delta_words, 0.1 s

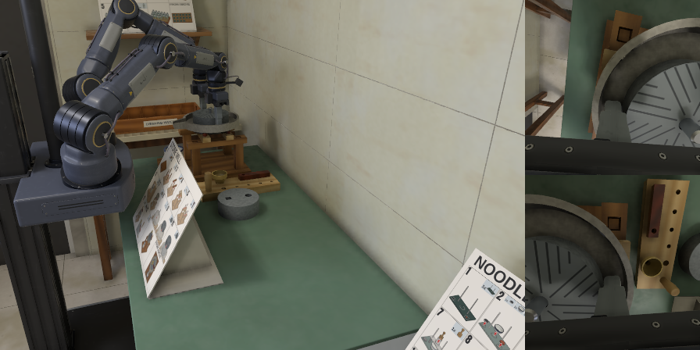R -161 500 1608, 3 100 -4, 44 -5 -89, 0. L -237 502 1757, 1 100 0, 44 0 -90, 0. Base. Camera 726, 0 41 91, 100 -1 0

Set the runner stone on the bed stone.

R up 7 L up 8 open 1 B500500500
